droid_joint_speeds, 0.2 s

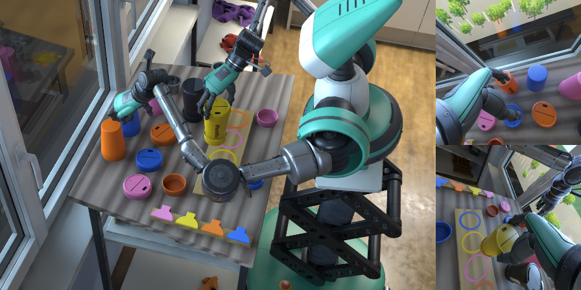R joints 126 36 -95 126 84 -60 48, 398 45 193, 2 -1 -100, 66 75 1, 74, tips 14 4 125, 24 92 126, 7 94 125, -11 43 56, -22 42 51. L joints 89 35 -61 86 62 -84 64, 638 111 165, -11 -32 -94, -96 -22 18, 80, tips 15 1 124, 24 -95 125, 6 -94 125, -10 -40 66, -22 -39 60. Torso joints 183. Base. Camera 173 1258 1333, 12 -68 -72, -97 -23 5

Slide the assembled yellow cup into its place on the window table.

[-0.44, 0.03, 0.28, -0.33, 0.92, 0.25, -2.10, 0.39, 0.000, 0.000, 0.000, 0.000, 0.000, 0.000, 0.000, 0.000, 0.000, 0.000, 0.000, 0.000, 0.000, 0.000, 0.000, 0.38, -0.74, -0.52, -1.06, -0.83, -0.26, 0.11, 0.17, 0.000, 0.000, 0.000, 0.000, 0.000, 0.000, 0.000, 0.000, 0.000, 0.000, 0.000, 0.000, 0.000, 0.000, 0.000, 0.000, 0.000, 0.000, 0.00]
